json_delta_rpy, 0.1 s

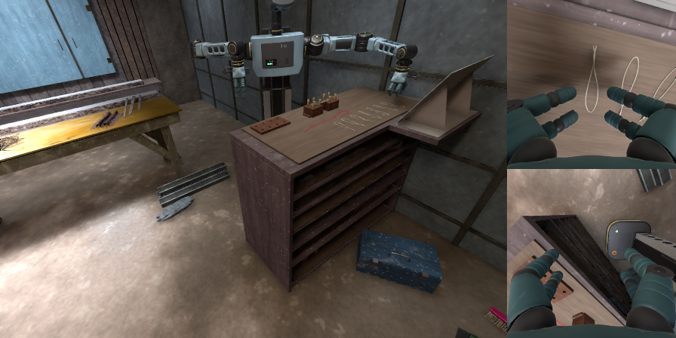R 398 -215 1028, 0 0 -100, -100 0 0, 89, tips 18 -53 131, 19 53 131, -19 53 131, -19 -53 131. L 380 628 939, 0 0 -100, 73 -68 0, 34, tips 19 25 110, 19 -25 109, -19 -25 109, -19 25 109. Base. Camera 1682 -66 1403, -82 -8 -57, -4 100 -8

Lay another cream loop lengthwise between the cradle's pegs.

{"left": {"position": {"x": 0.1, "y": -0.1, "z": -5.3}, "rotation": {"roll": 0.0, "pitch": 0.0, "yaw": -0.6}}}
